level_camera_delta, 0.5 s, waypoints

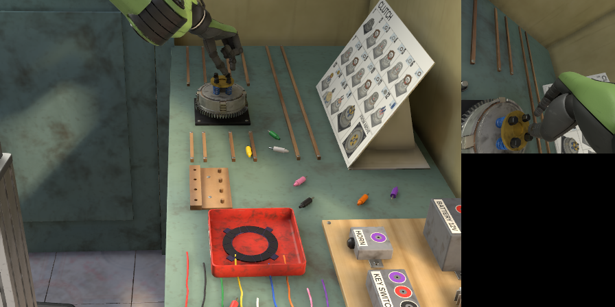R 15 690 1526, 34 92 -21, 62 -5 78, 6, tips 15 32 125, 15 62 125, 7 43 72, -10 40 66. Base. Camera 814, 2 53 85, 100 -3 0

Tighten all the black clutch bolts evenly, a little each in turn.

R497514504494396474500t500500500i500500500m499501502r500500500 B500500500
